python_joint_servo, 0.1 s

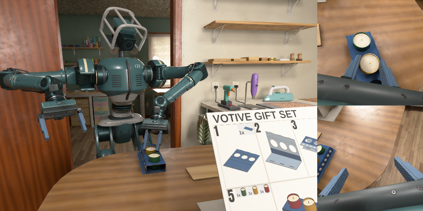R joints 65 86 -70 125 -116 49 33, 469 -329 158, 65 17 -74, 25 -97 0, 110. L joints 94 20 -119 103 -139 37 71, 509 -31 55, 50 -45 -74, -67 -74 -1, 43. Torso joints 405. Base. Camera 1172 -317 362, -88 43 -18, 44 90 -1
right.servo_j([1.138, 1.505, -1.226, 2.189, -2.022, 0.861, 0.573])
right.gripper.move(0.110)
left.servo_j([1.644, 0.355, -2.085, 1.789, -2.425, 0.637, 1.247])
left.gripper.move(0.043)
torso.move(0.405)
base.move(0.000, 0.000, 0.000)

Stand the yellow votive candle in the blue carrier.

left.servo_j([1.647, 0.352, -2.092, 1.784, -2.407, 0.633, 1.238])
left.gripper.move(0.056)
